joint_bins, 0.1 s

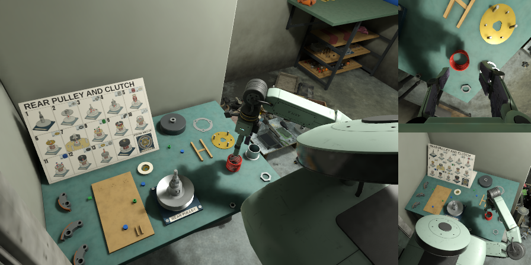R joints 88 105 -66 126 -63 99 11, 547 -118 967, 0 1 -100, 54 -84 -1, 64. Torso joints 612. Base. Camera 51 379 1699, 60 -37 -71, -46 -88 7

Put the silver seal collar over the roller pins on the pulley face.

133 123 124 123 121 130 116 136 128 128 128 128
